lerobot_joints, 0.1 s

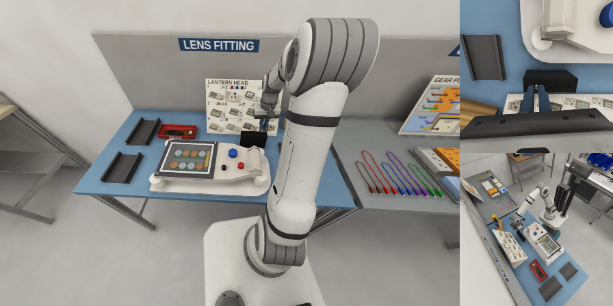R joints 12 20 107 0 52 -6, 544 -102 133, 1 0 -100, 11 99 0, 8. Torso joints 480. Base. Head -8 51. Camera 0 139 641, 62 -9 -78, -14 -99 0
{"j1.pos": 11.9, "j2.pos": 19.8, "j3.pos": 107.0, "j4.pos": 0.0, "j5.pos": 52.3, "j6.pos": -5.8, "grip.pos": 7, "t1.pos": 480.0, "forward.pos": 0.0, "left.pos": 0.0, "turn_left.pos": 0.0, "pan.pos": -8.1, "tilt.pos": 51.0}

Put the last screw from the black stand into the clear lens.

{"j1.pos": 7.4, "j2.pos": 13.4, "j3.pos": 112.5, "j4.pos": 0.0, "j5.pos": 53.4, "j6.pos": -1.3, "grip.pos": 0, "t1.pos": 480.0, "forward.pos": 0.2, "left.pos": 0.1, "turn_left.pos": 0.0, "pan.pos": -8.0, "tilt.pos": 51.0}
